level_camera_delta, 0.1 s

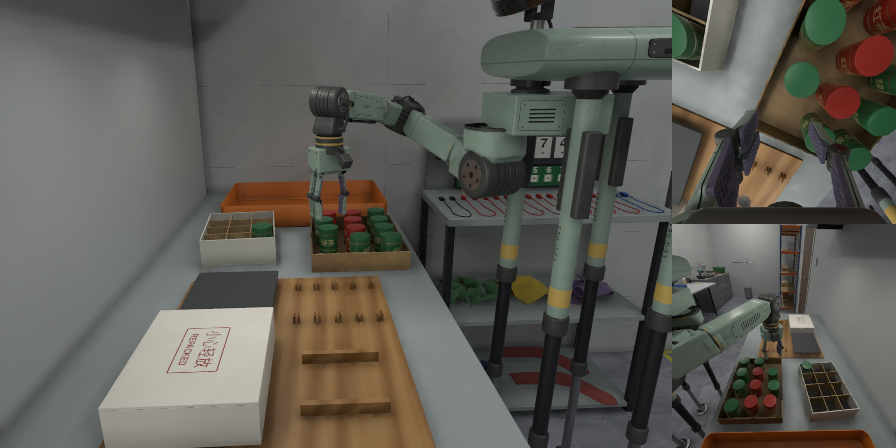R -18 305 1094, -1 100 1, 87 1 50, 57. Base. Camera 440, 0 30 95, 100 1 0

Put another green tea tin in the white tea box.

R549504493500500499500
